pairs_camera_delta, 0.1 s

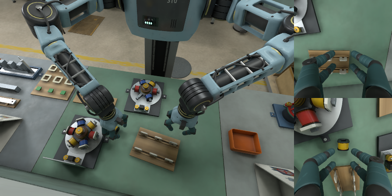R -124 129 613, 9 57 82, 45 -76 47, 37, tips 19 -26 131, 19 27 131, -19 26 131, -19 -27 131. L 124 109 559, 0 53 85, 95 28 -17, 36, tips 18 26 131, 19 -26 131, -19 -26 131, -19 26 131. Base. Camera 647, 0 -53 -85

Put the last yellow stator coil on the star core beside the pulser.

R: position x=-1 y=+3 z=+5 rotation rx=+0.1 ry=+0.5 rz=+0.8 grip=-1 thumb thumb_x=+0 thumb_y=+1 thumb_z=+0 index index_x=+0 index_y=+0 index_z=+0 middle middle_x=+0 middle_y=+0 middle_z=+0 ring ring_x=+0 ring_y=+0 ring_z=+0 | L: grip=-1 thumb thumb_x=+0 thumb_y=+0 thumb_z=+0 index index_x=+0 index_y=+0 index_z=+0 middle middle_x=+0 middle_y=+0 middle_z=+0 ring ring_x=+0 ring_y=+0 ring_z=+0 | base forward=+0 left=+0 turn_left=+0.0
